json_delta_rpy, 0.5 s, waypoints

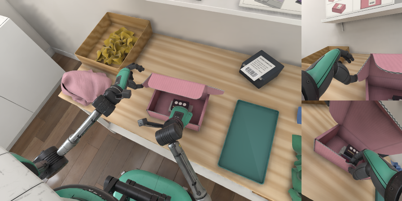R 448 -98 52, 3 1 -100, 100 -1 3, 0, tips 16 43 121, 23 54 123, 7 54 123, -10 43 56, -22 42 51. L 563 88 153, 55 -38 -74, -82 -42 -39, 49, tips 14 -15 124, 24 -79 125, 7 -79 126, -10 -40 66, -21 -39 59. Base. Camera 213 -214 776, 36 32 -88, 34 -92 -19

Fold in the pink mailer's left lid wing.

{"right": {"position": {"x": -2.7, "y": -0.2, "z": -15.3}, "rotation": {"roll": -0.3, "pitch": 1.3, "yaw": 0.1}, "thumb": {"thumb_x": 3.6, "thumb_y": 30.3, "thumb_z": -17.1}, "index": {"index_x": -2.6, "index_y": -13.7, "index_z": -5.8}, "middle": {"middle_x": -2.6, "middle_y": -15.5, "middle_z": -8.0}, "ring": {"ring_x": 0.1, "ring_y": -0.5, "ring_z": 0.0}, "little": {"little_x": 0.6, "little_y": -0.8, "little_z": 0.6}}, "left": {"position": {"x": -8.4, "y": -24.3, "z": -4.6}, "rotation": {"roll": 0.0, "pitch": 0.2, "yaw": 0.0}, "grip": 0.53, "thumb": {"thumb_x": 1.5, "thumb_y": 1.4, "thumb_z": 0.6}, "index": {"index_x": 0.0, "index_y": 0.4, "index_z": 0.0}, "ring": {"ring_x": -0.1, "ring_y": -0.2, "ring_z": 0.0}, "little": {"little_x": -0.1, "little_y": -0.4, "little_z": -0.7}}, "base": {"forward": -0.1, "left": 0.0, "turn_left": 0.0}}
